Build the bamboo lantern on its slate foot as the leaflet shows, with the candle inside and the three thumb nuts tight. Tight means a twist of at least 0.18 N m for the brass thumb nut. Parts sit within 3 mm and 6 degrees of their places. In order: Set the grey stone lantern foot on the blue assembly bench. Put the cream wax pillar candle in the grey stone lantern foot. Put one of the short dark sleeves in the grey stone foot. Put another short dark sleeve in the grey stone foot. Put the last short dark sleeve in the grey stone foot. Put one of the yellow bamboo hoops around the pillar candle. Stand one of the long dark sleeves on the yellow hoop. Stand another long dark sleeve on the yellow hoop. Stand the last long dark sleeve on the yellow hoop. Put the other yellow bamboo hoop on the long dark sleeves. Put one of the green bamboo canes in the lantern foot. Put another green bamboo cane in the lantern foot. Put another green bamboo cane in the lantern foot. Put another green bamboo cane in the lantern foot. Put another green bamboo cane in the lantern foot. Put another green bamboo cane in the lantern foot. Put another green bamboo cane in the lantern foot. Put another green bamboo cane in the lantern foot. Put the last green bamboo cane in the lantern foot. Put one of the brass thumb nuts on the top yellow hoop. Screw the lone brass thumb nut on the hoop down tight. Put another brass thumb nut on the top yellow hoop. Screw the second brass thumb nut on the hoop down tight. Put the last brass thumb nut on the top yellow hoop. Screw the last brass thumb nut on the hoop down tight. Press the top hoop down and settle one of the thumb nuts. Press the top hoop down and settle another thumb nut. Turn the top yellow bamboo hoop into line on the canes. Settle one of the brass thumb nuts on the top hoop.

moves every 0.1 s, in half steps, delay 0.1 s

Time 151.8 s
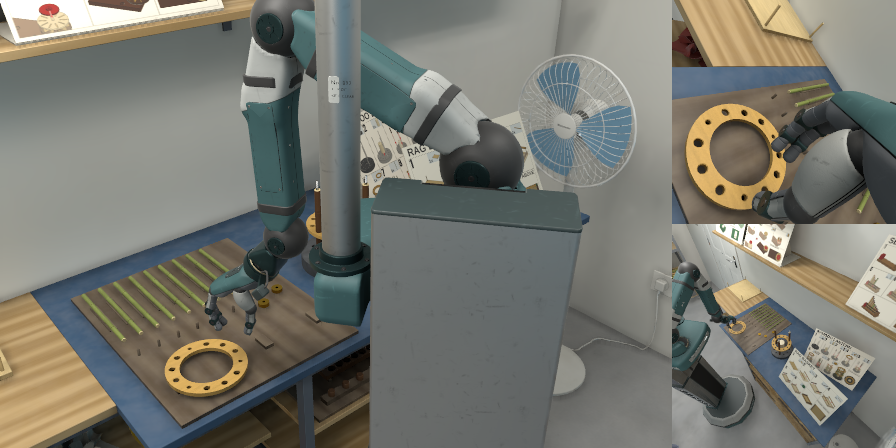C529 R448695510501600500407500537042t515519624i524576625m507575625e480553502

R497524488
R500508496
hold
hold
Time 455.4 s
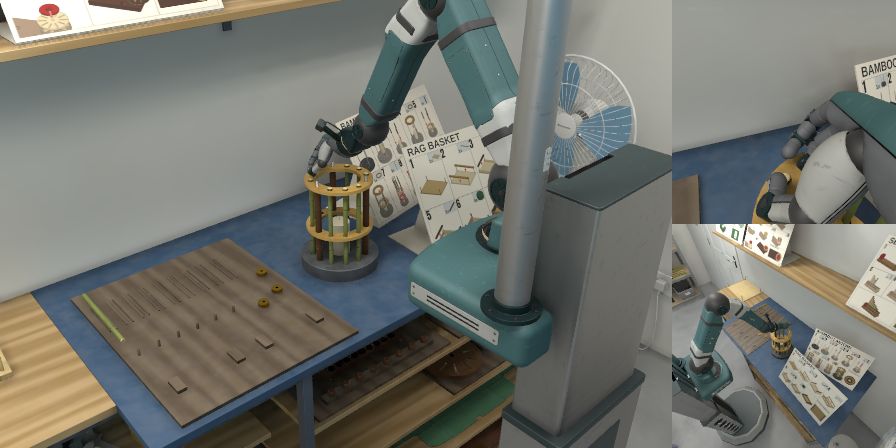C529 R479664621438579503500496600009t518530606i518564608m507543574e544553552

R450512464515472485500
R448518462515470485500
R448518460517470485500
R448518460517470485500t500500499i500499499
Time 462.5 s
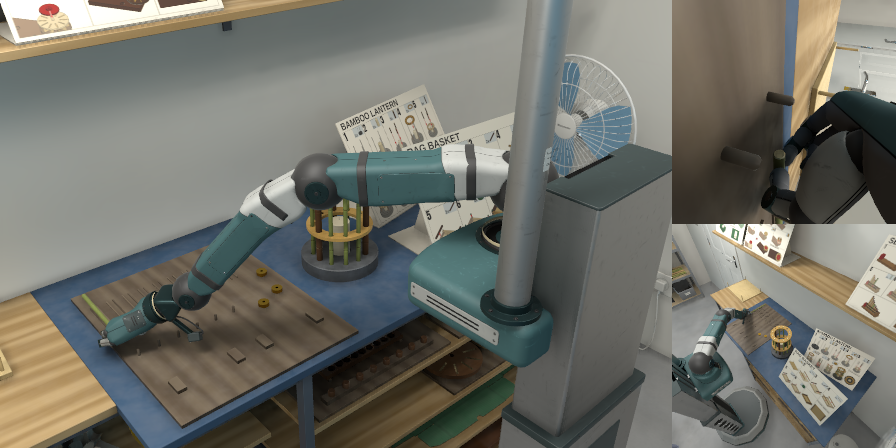C529 R380722541451563560423500437000t518535607i519554608m507543566e490625523

R498494498496502498500
R496484496494504494500m500501498
R492472494490506492500t502515491i503485491
R490464492488508491500t501511494i502489494
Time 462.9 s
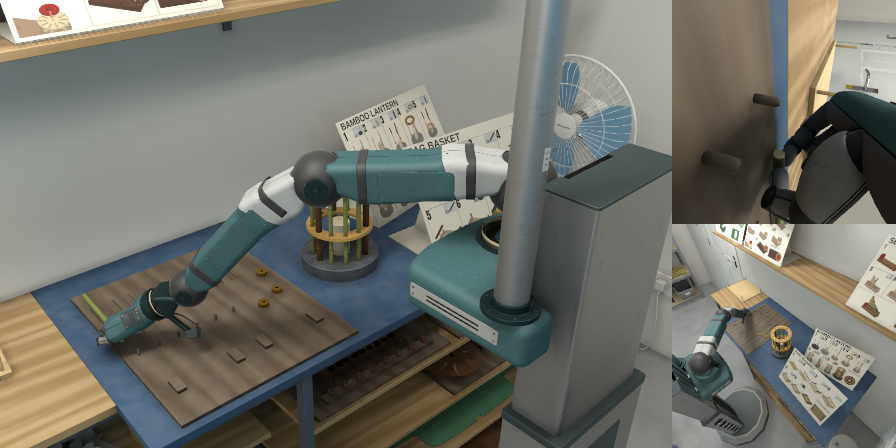C529 R379721541453566559422500438000t518534607i519554608m507544563e490624523

R488458491483510487500t501508496i502492496m500501499
R485452487479512485500
R483448483475516485500i500493495
R479444481473518483500
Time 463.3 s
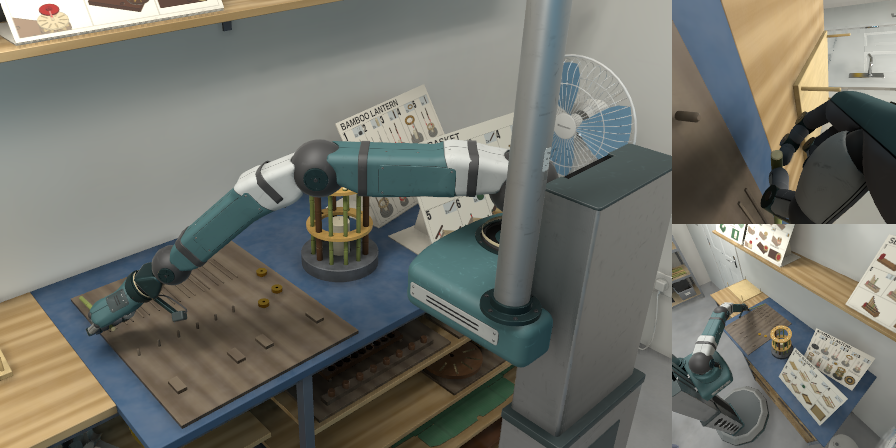C529 R377712538465578552417500444000t518534607i521554609m507545562e490619522

R479446479473520483500
R483448477473520485500
R491452476473522489500
R497452476473524489500
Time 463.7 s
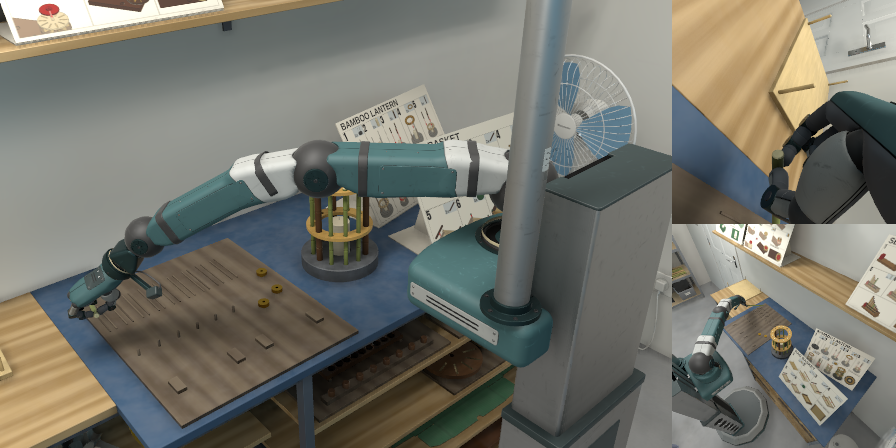C529 R374701533481590540410500457000t518534607i519554608m507545562e490619521

R503456478474526491500
R505460480476526491500
R507462484476526493500
R508464490476528495500
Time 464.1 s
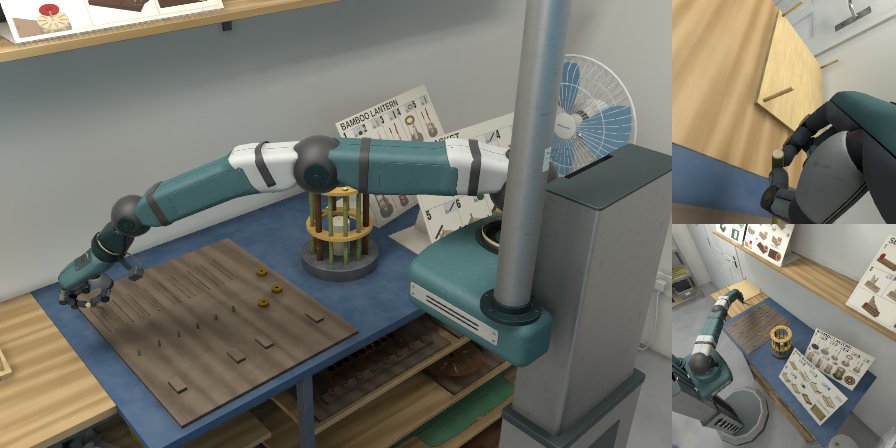C529 R375693528493597525403500475000t518534607i519554608m507545562e490616520

R512466493476530497500
R514464497476530497500
R520464503478530499500
R524466507478530501500
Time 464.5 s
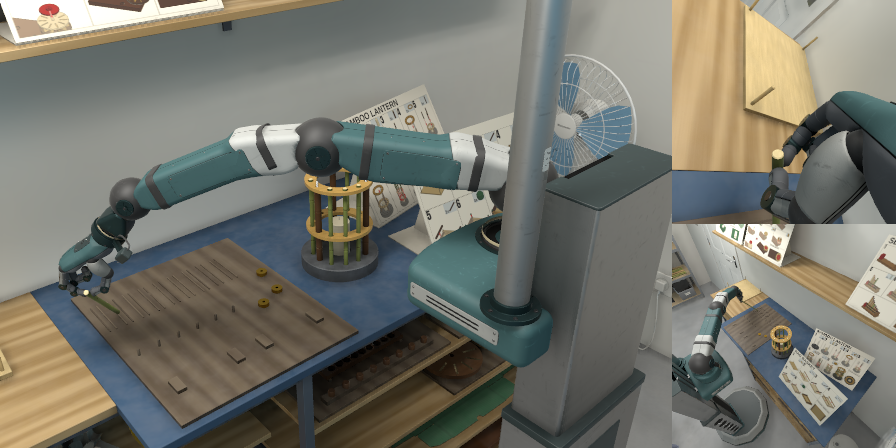C529 R378685526499600508400499497000t518534607i519554608m507545562e491608520

R526464509478530501500
R529462511478530501500
R529456511480530503500t501509495i501492495
R531450511480530505500t501508495i501493495
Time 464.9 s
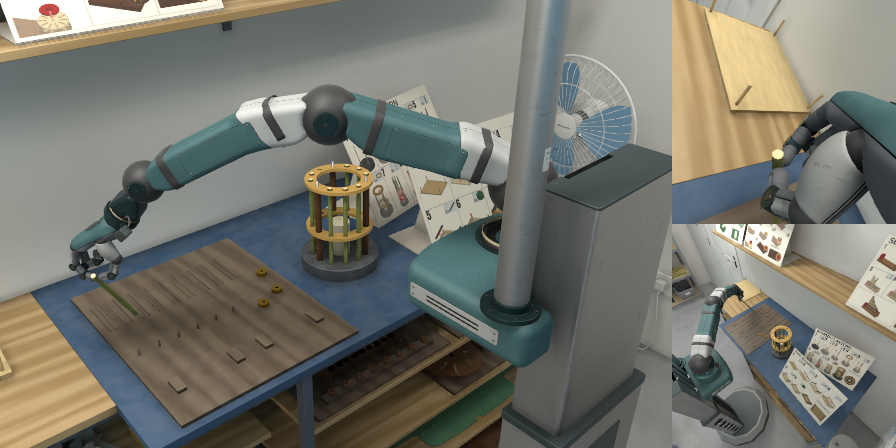C529 R383677527498600492402499520000t518534607i519554608m507545562e494595521

R530448509480528507500
R528450507480526507500
R524454507482524505500
R520462507486520505500
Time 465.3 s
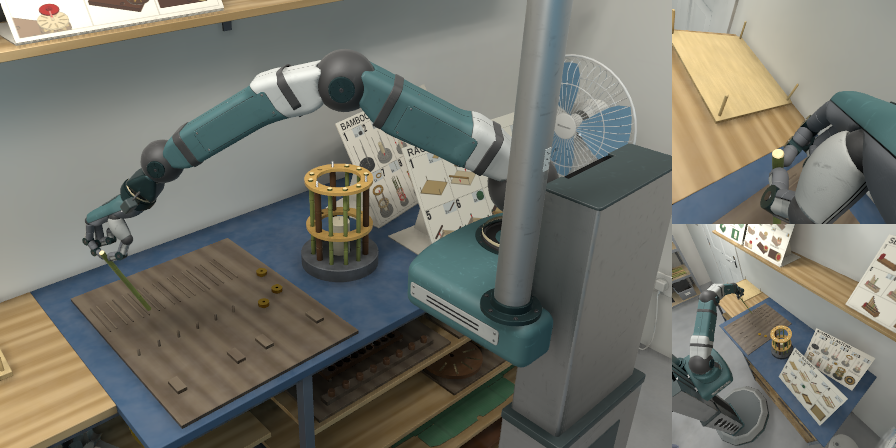C529 R389667528490597479408499540000t518534607i519554608m507545562e501581522

R516470505488514505500
R514476503490512502500
R510484504494508500500
R506488504496506500500
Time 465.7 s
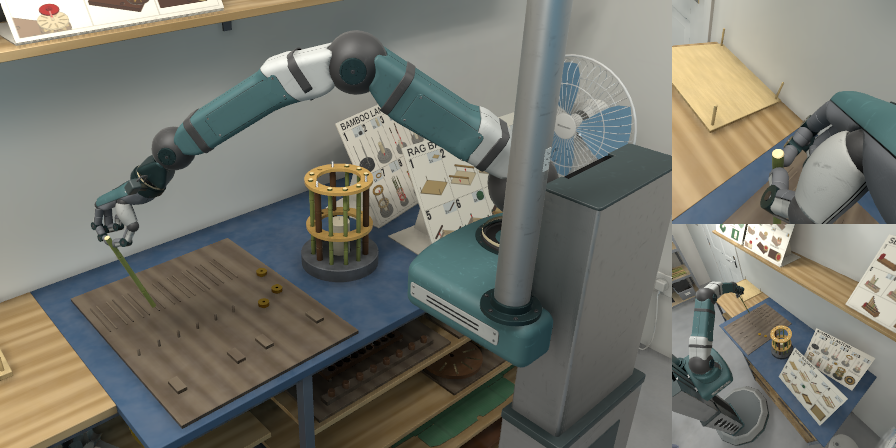C529 R392660529484595473413500550000t518534607i519554608m507545562e506574522

hold
hold
hold
R504498504
R510494510500502502500
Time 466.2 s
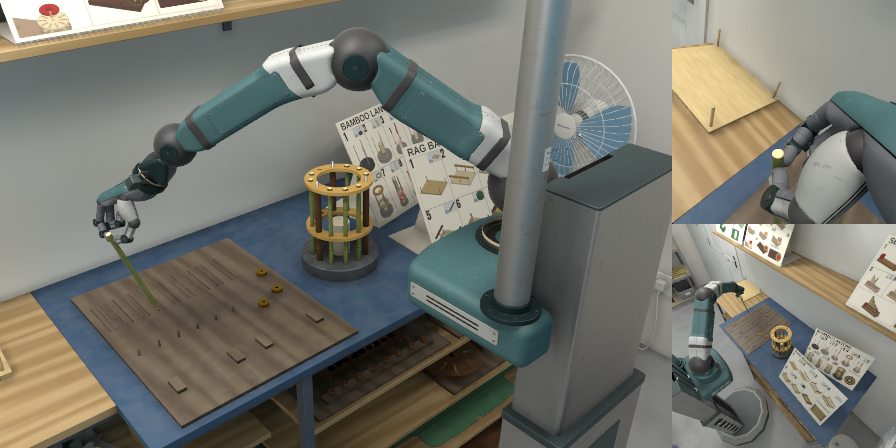C529 R392659529484595472414500551000t518534607i519554608m507545562e506572522

R517490515498504502500
R521488521498506502500
R525484527498508500500
R532480533498508502500
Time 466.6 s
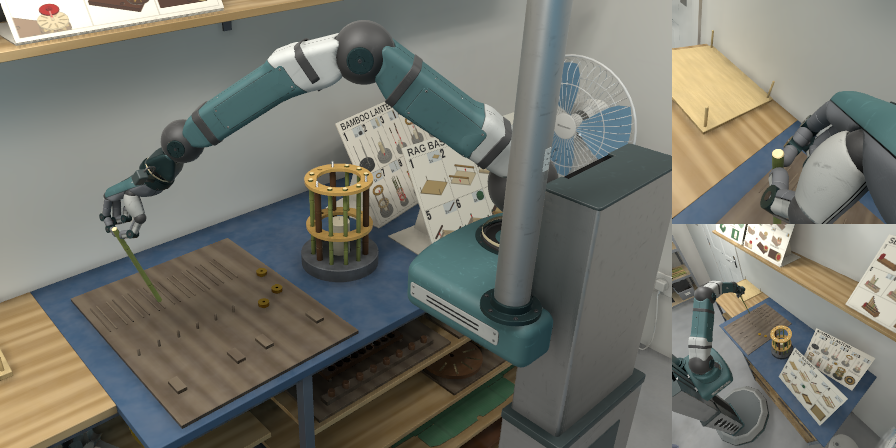C529 R395658532482594472416500554000t518534607i519554608m507545562e509569523

R538480538498510502500
R540478542498512502500
R538476542496512502500
R538478542498512502500
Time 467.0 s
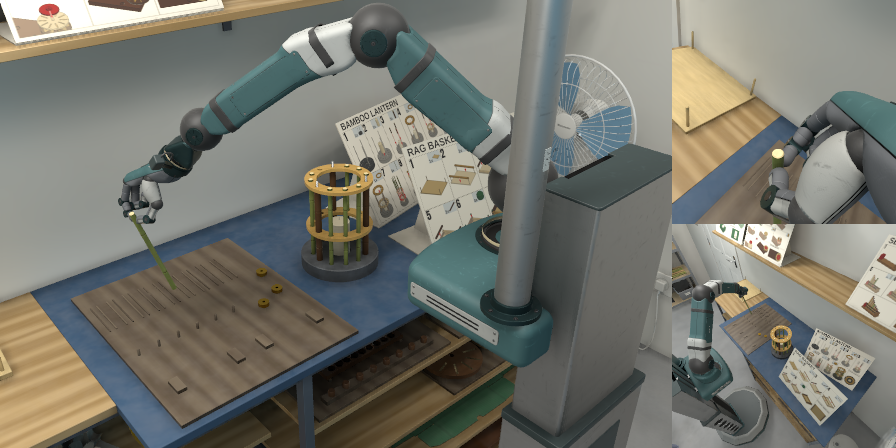C529 R402653540478593472420499560000t518534607i519554608m507545562e515563525

R540478542498512502500
R540478544498512502500
R540478542498512502500
R540478542498512502500
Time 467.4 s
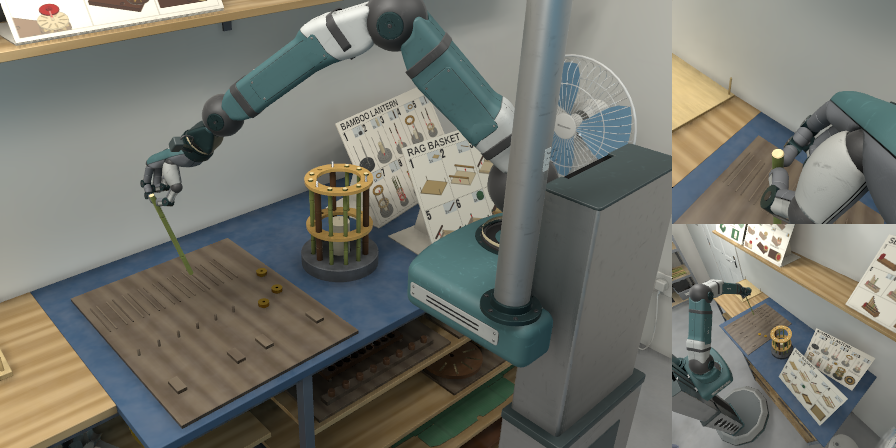C529 R411649549473592472425499567000t518534607i519554608m507545562e522557527

R540476542498512502500
R540476544496514502500
R540478542496514502500
R540478542498512502500
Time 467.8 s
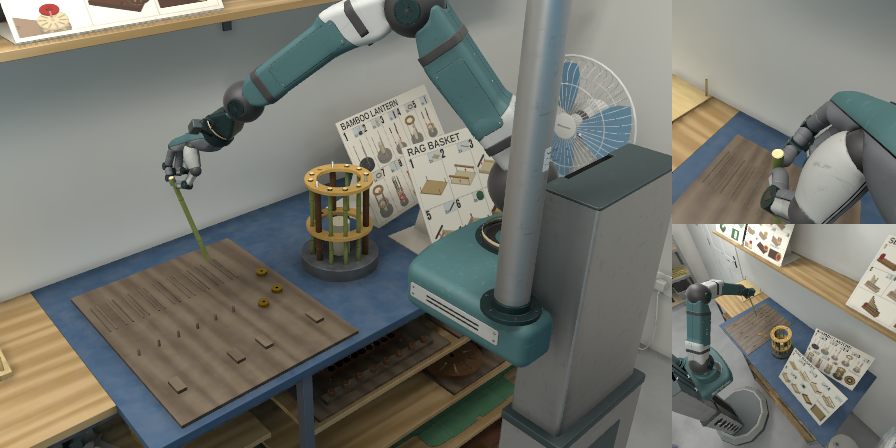C529 R419644557469591473432499573000t518534607i519554608m507545562e529553529

R540478542498512502500
R540478544498512502500
R540476544498514502500
R540478542498514502500
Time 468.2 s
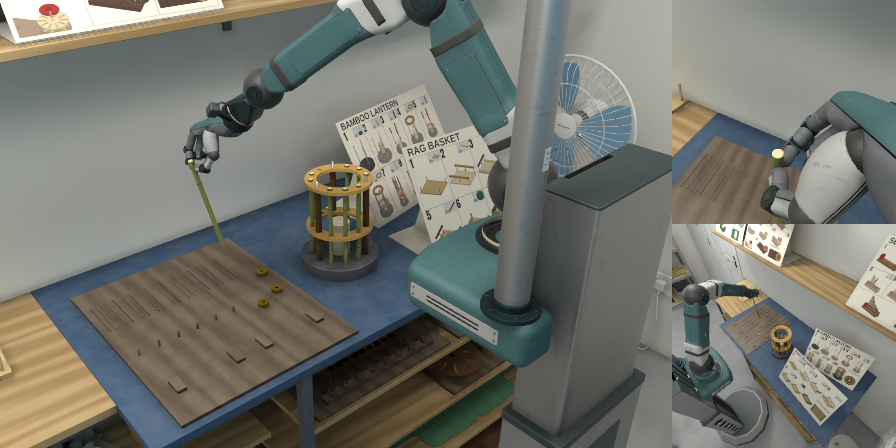C529 R427639566464590474439499579000t518534607i519554608m507545562e536549530

R540478542498514502500
R540476542498514504500
R540478544498514504500
R540478544498514502500
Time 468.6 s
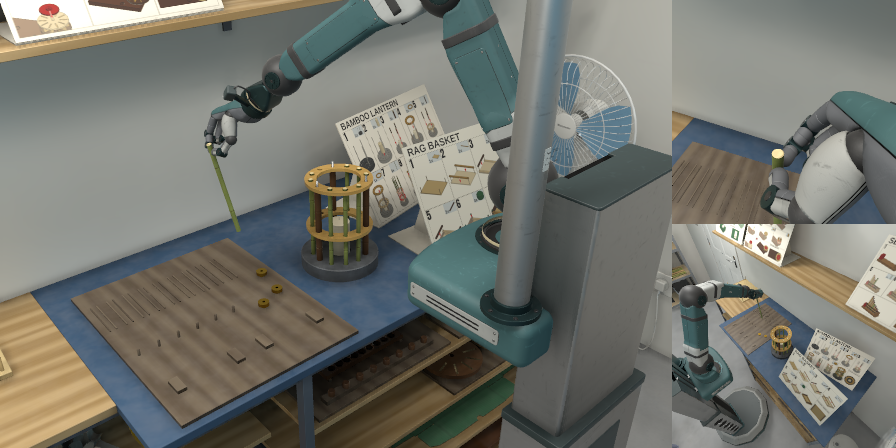C529 R435634575459588476448499585000t518534607i519554608m507545562e542546530

R540478542498514502500
R540478542498514502500
R540476542498514504500
R542478542498514504500
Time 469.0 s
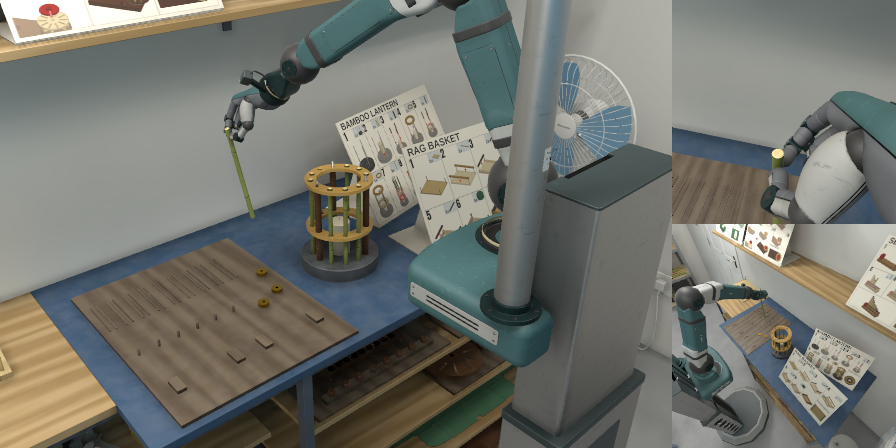C529 R443629584455587479457499590000t518534607i519554608m507545562e548543529

R542478544500514502500
R540478542498514502500
R540478542498514504500
R540478542500514504500
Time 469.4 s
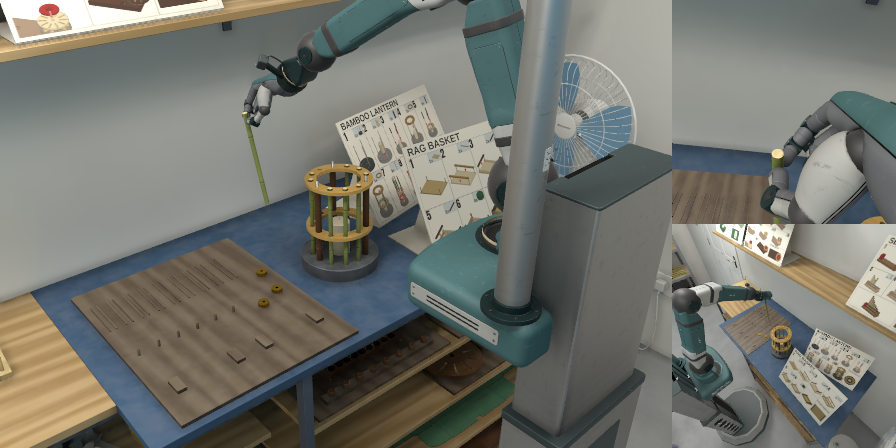C529 R451624592451585483466499594000t518534607i519554608m507545562e553542529

R542478544500514504500
R542478544498514504500
R540478542498514502500
R540476542498514502500
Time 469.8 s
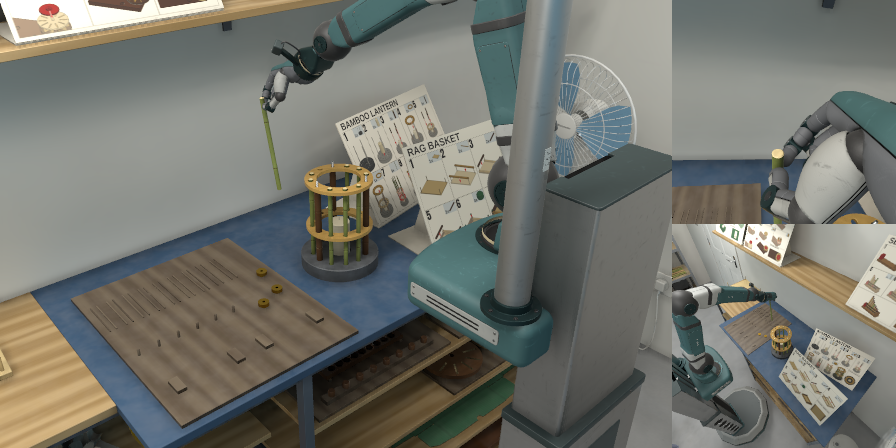C529 R459620601447584488477499597000t518534607i519554608m507545562e557541528

R542478542498516504500
R542478542500516504500
R542478542500514504500
R542478542500514504500
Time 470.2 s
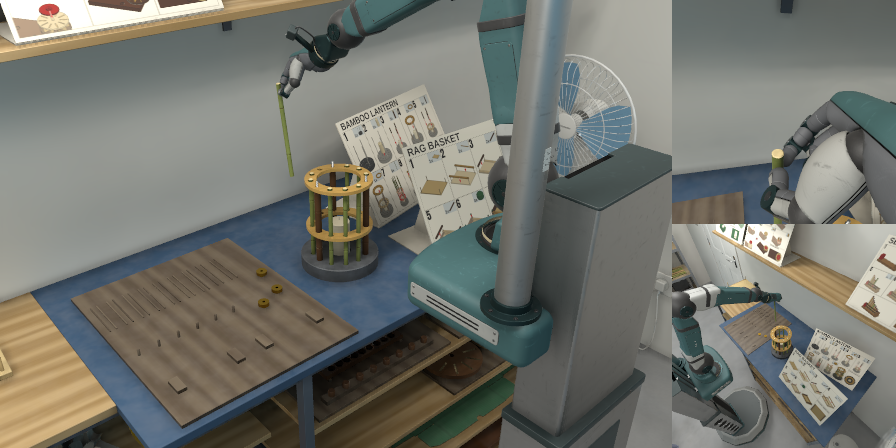C529 R467615610443582493487500599000t518534607i519554608m507545562e561540527

R542478542500514504500
R540478542498514504500
R540478542498514504500
R538482540500514504500
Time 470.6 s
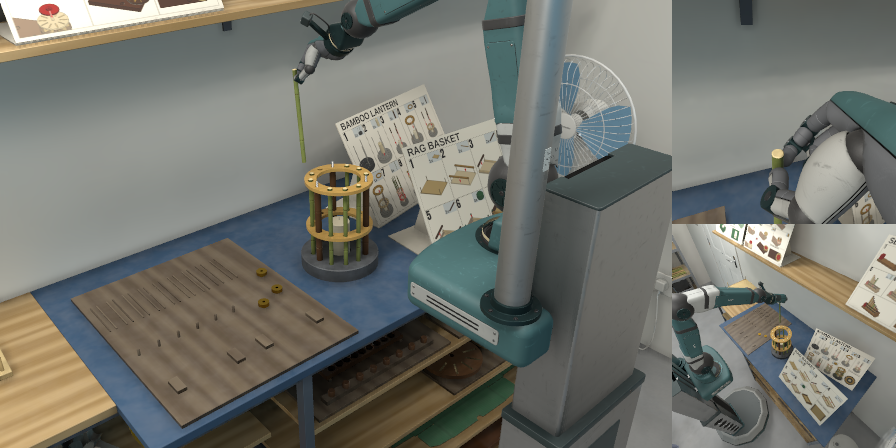C529 R475610619440580499498500600000t518534607i519554608m507545562e563540527

R536490534500512504500
R531498529500510502500
R523506523500508502500
R519514521500506502500
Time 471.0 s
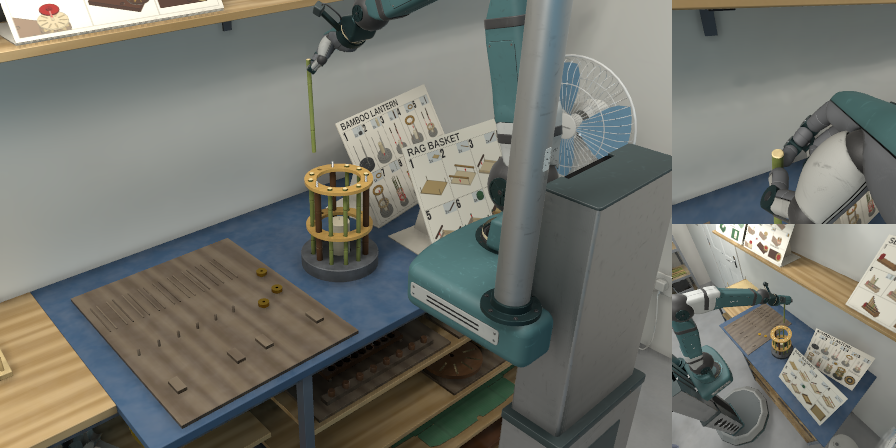C529 R482608626438579504506501600000t518534607i519554608m507545562e564539528

R515524515500504500500
R511530512500504500500
R508530508
R504526504
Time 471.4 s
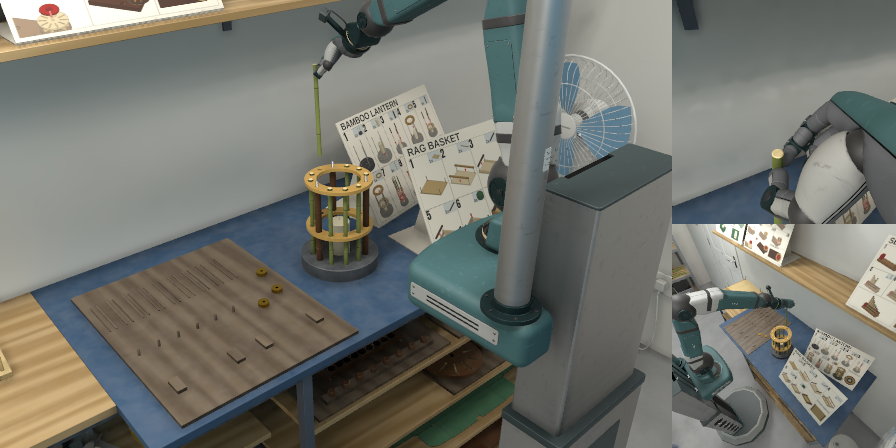C529 R485612629438578506510501599000t518534607i519554608m507545562e563540530

R502518500
R502512500
hold
R500502500
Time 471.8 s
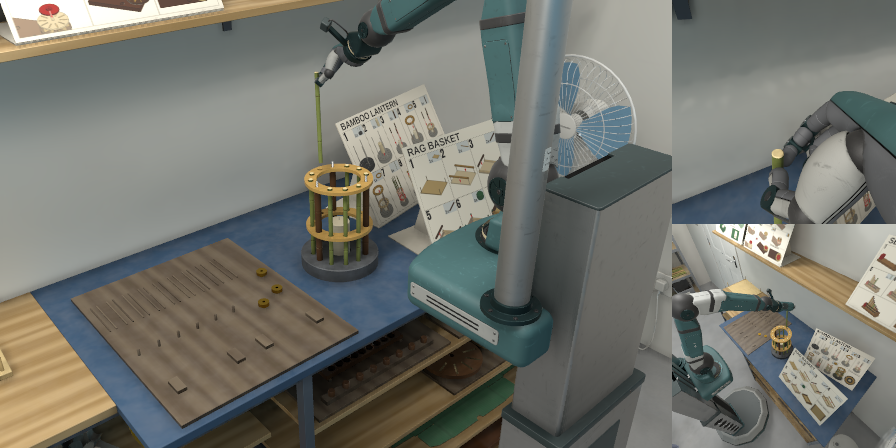C529 R486616630438578506511501599000t518534607i519554608m507545562e563540531

hold
R500500500
Rt500508495i502493497
hold
R500500500502500502500
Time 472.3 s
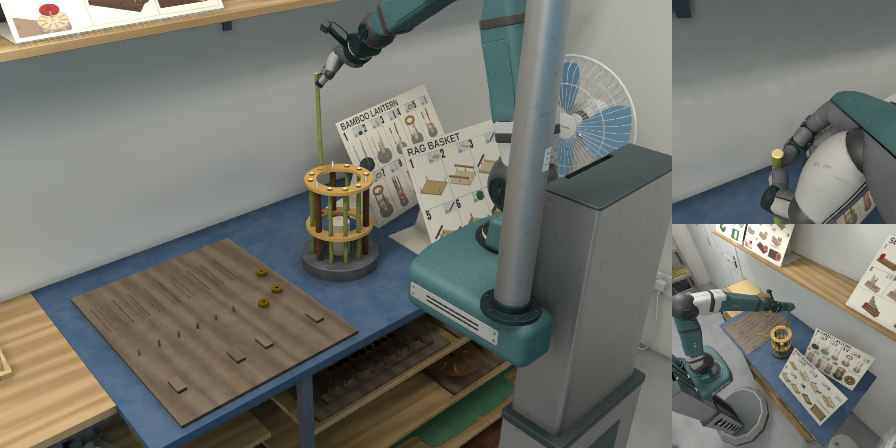C529 R486617630438578506511501599000t518534606i519554608m507545562e563540531

R500502500504500502500
R502504500504500502500
R502506502
R500508500502500502500
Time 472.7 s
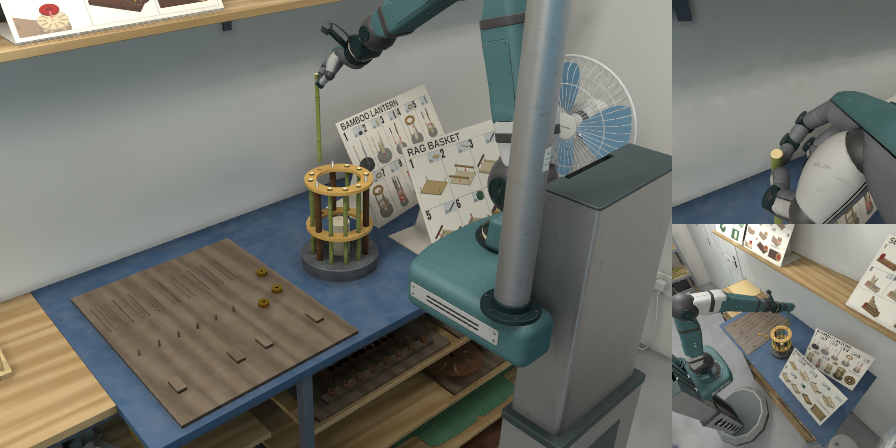C529 R486617630437577508510499599000t517535606i521554609m507545562e563540531

R500506500
hold
hold
R500498500498500500500
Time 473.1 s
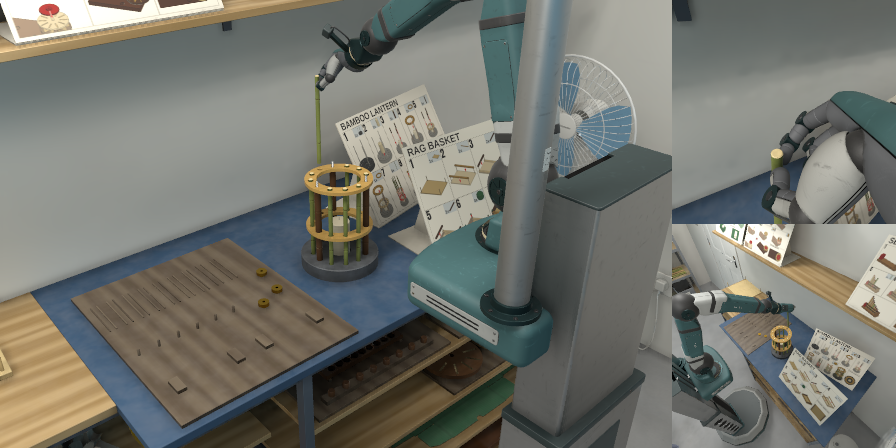C529 R486618630436577509511498599000t517535606i521554609m507545562e562540531

hold
R502496500496502498500
R502496500496502498500
R502500498496502500500
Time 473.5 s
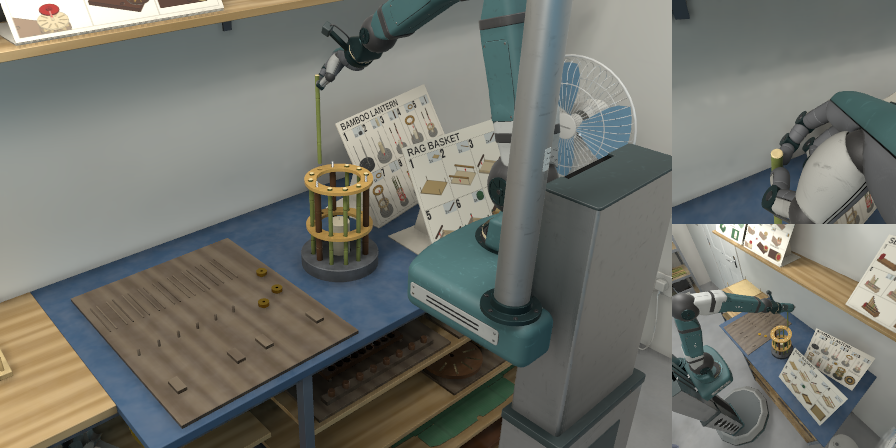C529 R486617630437577507511500599000t517535606i521554609m507545562e563540531

R500504498
hold
hold
R502500500500500498500t502507496i500492495
hold
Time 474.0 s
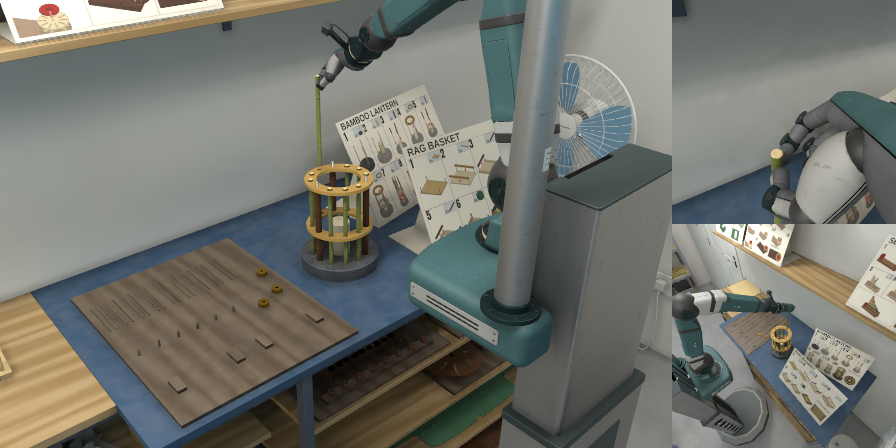C529 R486618630437577507512501599000t517535606i521554609m507545562e562540531

R500500500
R500502500500500500500
R500504500
R500508500
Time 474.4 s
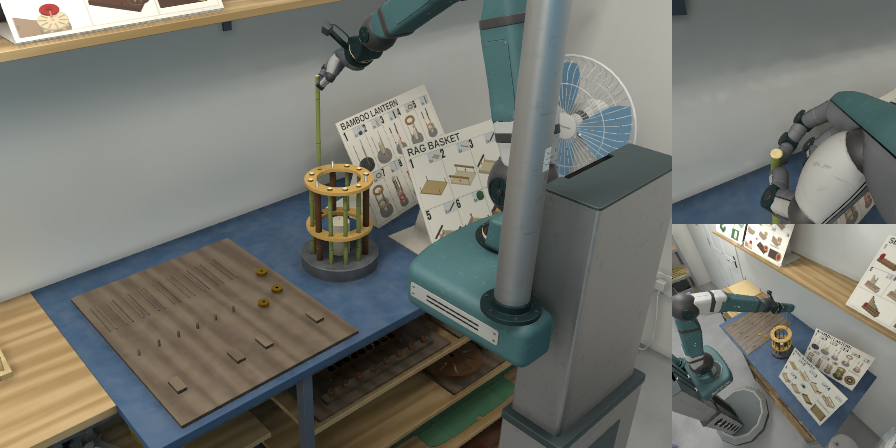C529 R486618630437577506512501599000t518535606i522554609m507545562e562540531

R500510500
R500512500
R500510500
R500510500
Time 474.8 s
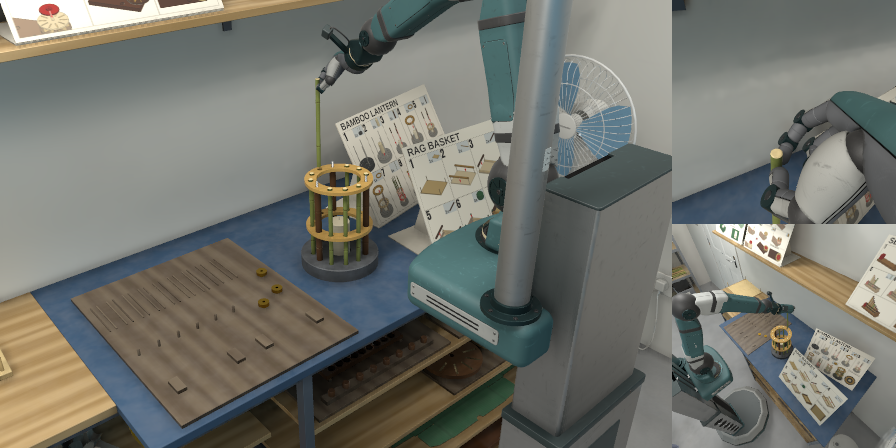C529 R486620630437577506512501599000t518535606i522554609m507545562e562541532

R500508500
R500508500
hold
hold
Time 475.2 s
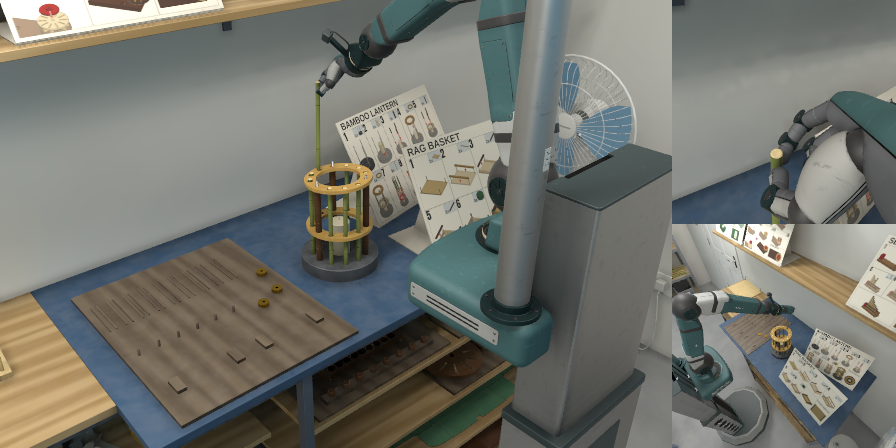C529 R486622630437577506512501599000t518535606i522554609m507545562e561541533

hold
hold
R500504500
R500506500t502508497
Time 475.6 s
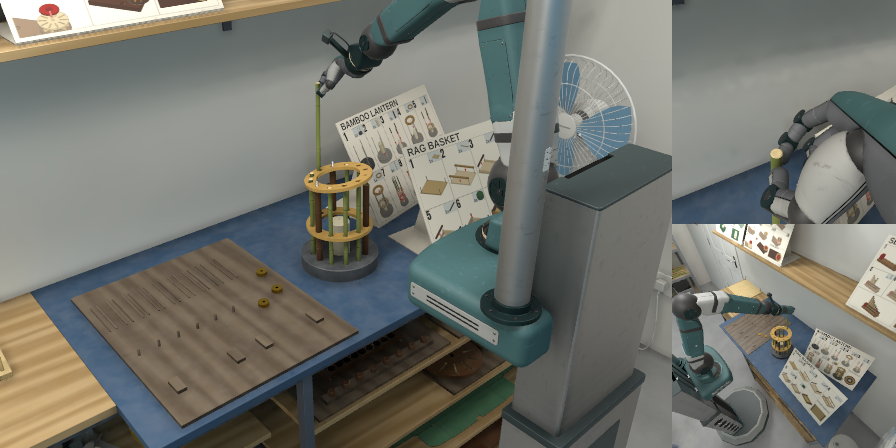C529 R486622630437577506512501599000t518535606i522554609m507545562e561541533

R500508500t502508496i499491494
R500506500
R500504500i499492494
Rt502509495i499490493
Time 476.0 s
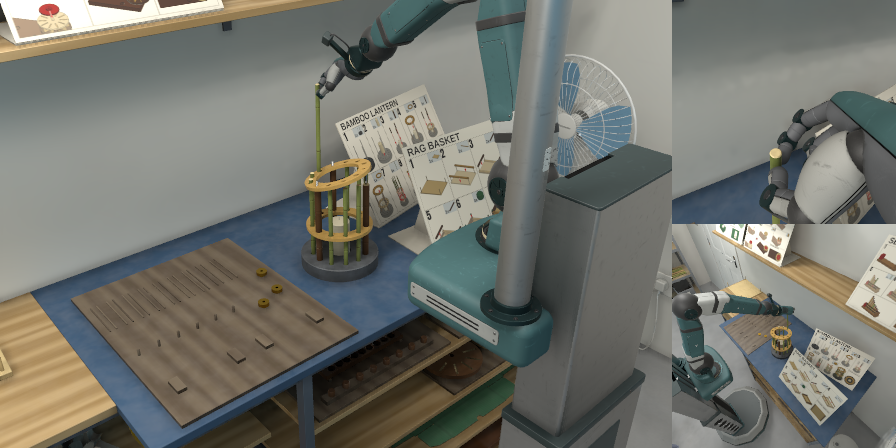C529 R486623630437577506512501599000t519535606i522554608m507545562e561541533

Rt502511494i499489492
Rt502513493i500488492
Rt502516491i503487492m500500501
R500498500t502517490i503486491
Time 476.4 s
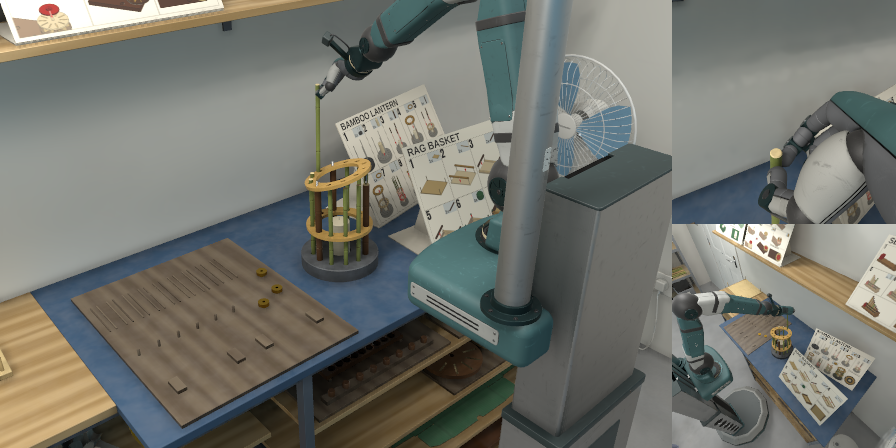C529 R486623630437577506512501599000t520534606i519554608m507545562e561541533

R500492500i503485490
R500488500t502516491i503487492
R500486500t501512494i502490495m500500499
R500486500t500508496i501493496
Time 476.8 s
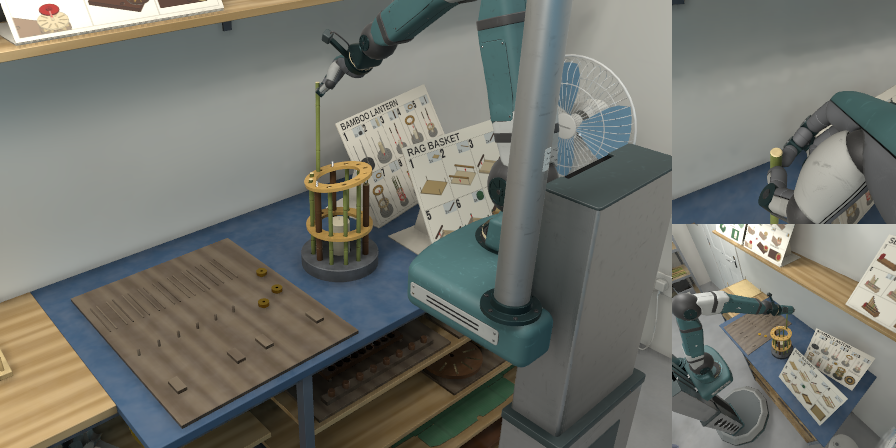C529 R486622630437578506512501599000t520535607i519554608m507545563e562541533

R500486500
R500486500
R500488500
hold
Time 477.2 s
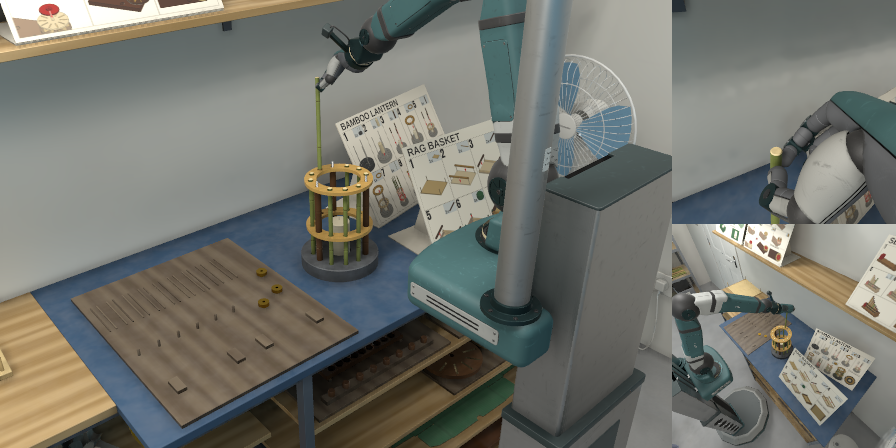C529 R486619630437577506512501599000t520535607i519554609m507545562e562541532

hold
hold
hold
R500498500502498500500
R500498502506498500500
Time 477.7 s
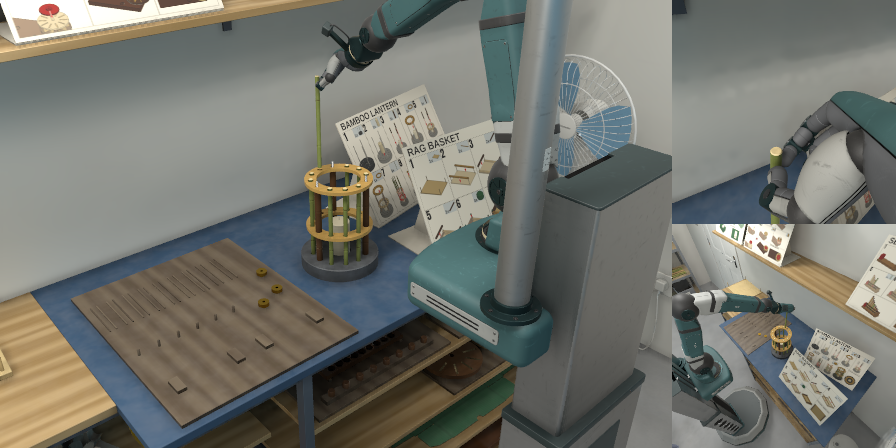C529 R486618630437577506512501599000t520535607i519554609m507545562e562540531

R500496502508498502500
R500496500508498502500
R500498500506498500500
R500504500504498500500
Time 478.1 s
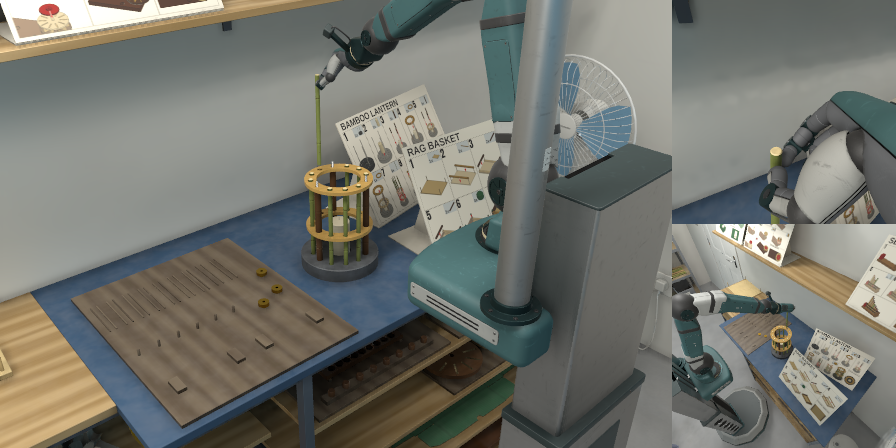C529 R486618630436577509510496599000t520535607i519554609m507545562e563540531

R500506502504498500500
hold
hold
R500500500
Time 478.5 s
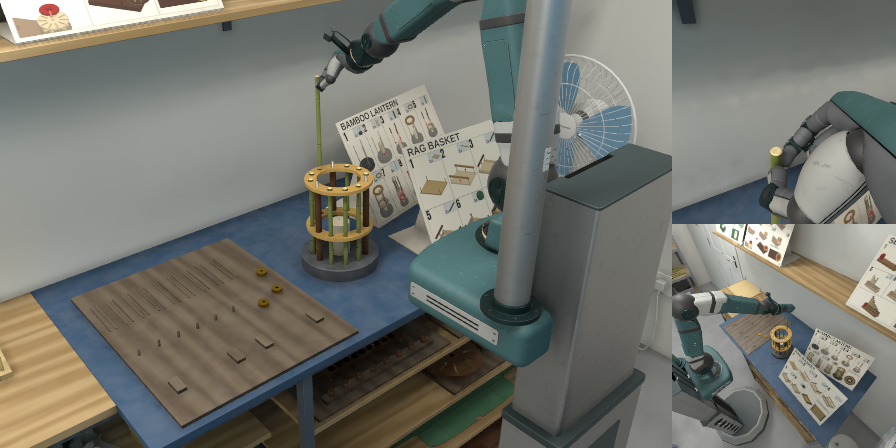C529 R486618630437577511509494599000t520535607i519554609m507545562e563540531

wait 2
R500504500
R500508498
R500510498
R500510500
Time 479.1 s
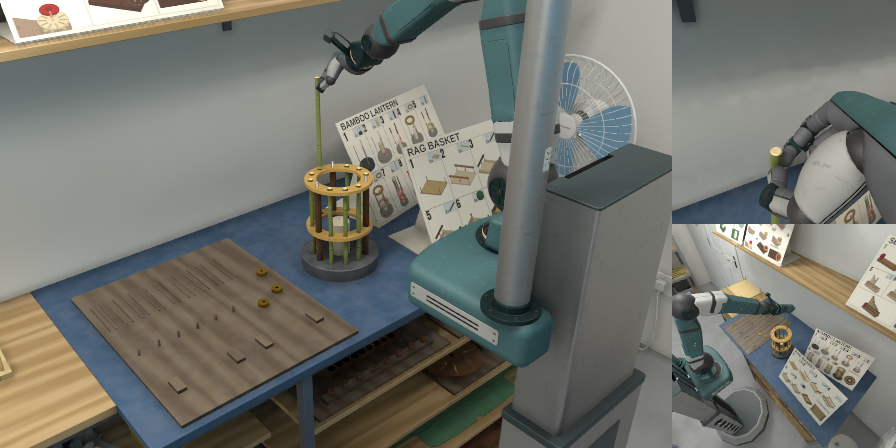C529 R486619630437577510509494599000t520535607i519554609m507545562e562541532

R500510500
R500510500t499507496i502492495m500500501
R500510500
R500508500
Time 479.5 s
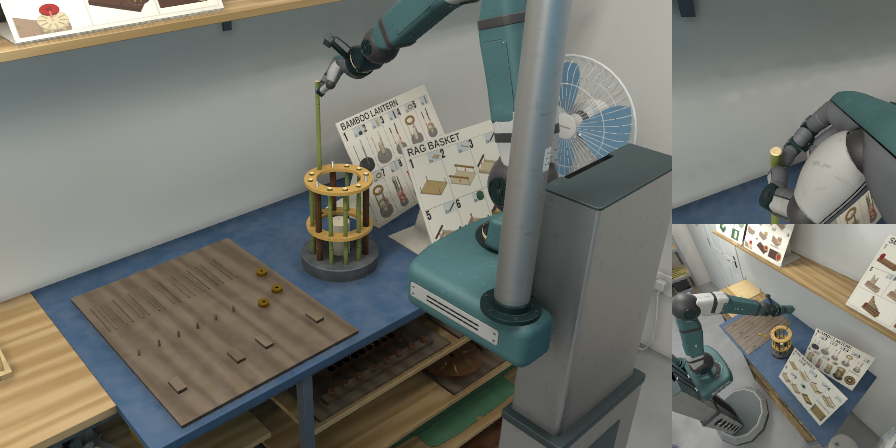C529 R486621630437577510509494599000t519535607i519554609m507545562e562541532

hold
hold
hold
R500506500
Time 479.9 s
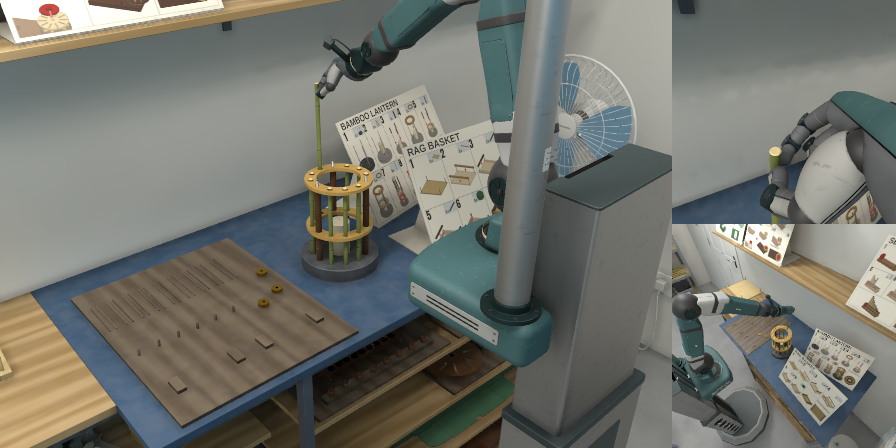C529 R486622630437577510509494599000t519535606i520554609m507545563e561541533

R500514500
R500522500
R500528502
R502538502
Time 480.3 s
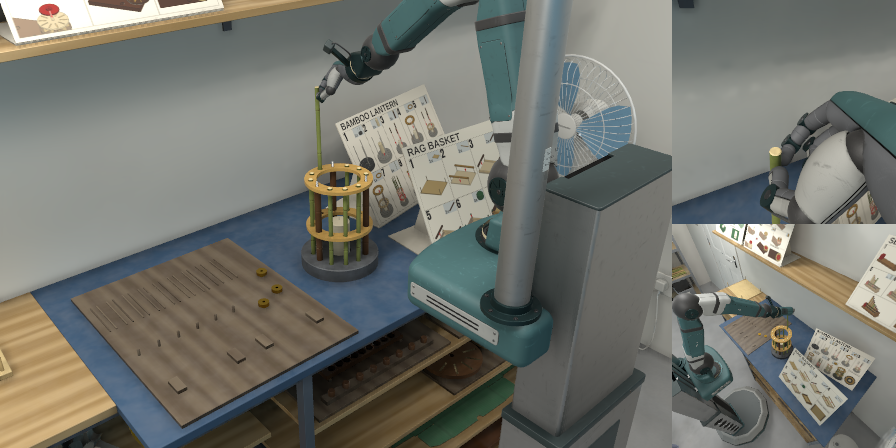C529 R486625630437577510509494599000t519535606i520554609m507545563e561541534

R502546502
R502552500
R500554500
R500550500
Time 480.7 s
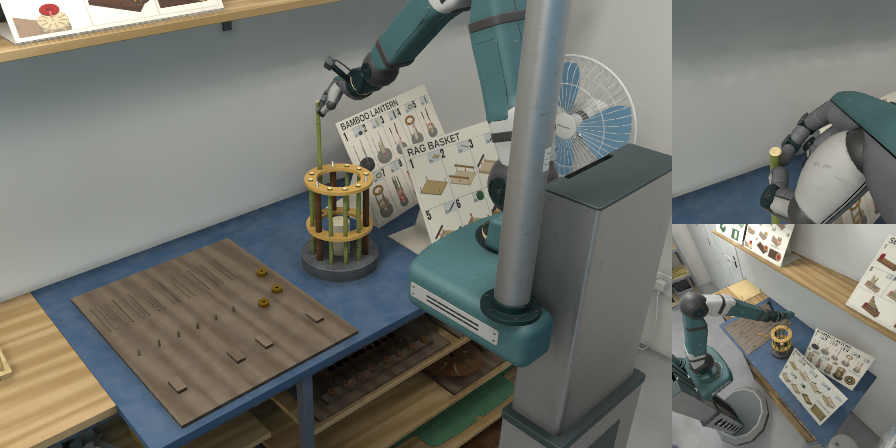C529 R486635630437577510509494599000t519535606i520554609m507545563e558543539

R502546500
R502538500
R502530500
R500520500
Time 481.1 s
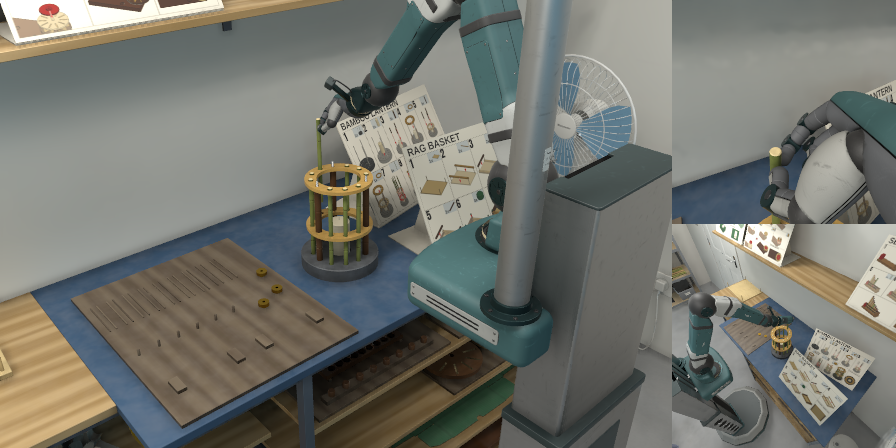C529 R486644630437577510509494599000t519535606i520554609m507545563e554546544

R500512502
R500506502
hold
Rt500506497i500491493
